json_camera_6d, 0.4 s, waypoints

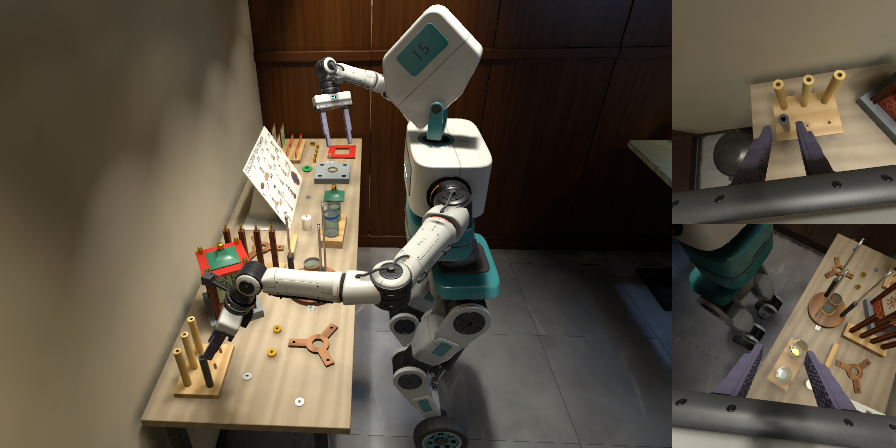R 12 -288 1658, 18 98 9, -95 19 -23, 66. L -306 303 1163, -48 71 51, 6 -55 83, 38. Base. Camera 1060, -3 -83 -56
{"right": {"position": [0.012, -0.288, 1.658], "rotation": [0.245, 0.043, -0.969, -0.953, 0.193, -0.232], "gripper": 0.066}, "left": {"position": [-0.306, 0.303, 1.163], "rotation": [-0.877, -0.427, -0.219, 0.063, -0.555, 0.830], "gripper": 0.038}, "base": [0.000, 0.000, 0.000]}

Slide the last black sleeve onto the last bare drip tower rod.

{"right": {"position": [0.012, -0.288, 1.658], "rotation": [0.245, 0.043, -0.969, -0.953, 0.194, -0.232], "gripper": 0.066}, "left": {"position": [-0.336, 0.348, 1.195], "rotation": [-0.878, -0.421, -0.229, 0.054, -0.562, 0.825], "gripper": 0.038}, "base": [0.000, 0.000, 0.000]}
